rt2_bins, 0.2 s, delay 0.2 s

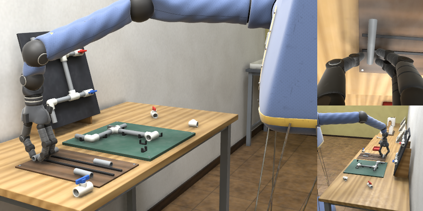R 919 146 29, 0 0 -100, -97 25 0, 31, tips 0 -27 177, 15 26 178, -15 26 178. Base. Camera 130 1412 514, 26 -94 -22, -96 -26 -1

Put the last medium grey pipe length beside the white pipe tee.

0 128 128 128 128 128 128 230 128 123 127 128 133 128 128 133 127 128 128 128
